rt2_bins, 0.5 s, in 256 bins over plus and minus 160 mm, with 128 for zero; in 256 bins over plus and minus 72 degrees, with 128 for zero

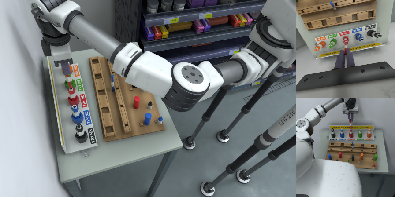R 829 -131 197, 0 1 -100, -5 100 1, 8. Base. Camera 787 392 776, -25 -52 -82, -95 28 11

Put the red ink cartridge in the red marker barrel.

0 128 129 88 128 128 128 240 128 128 128
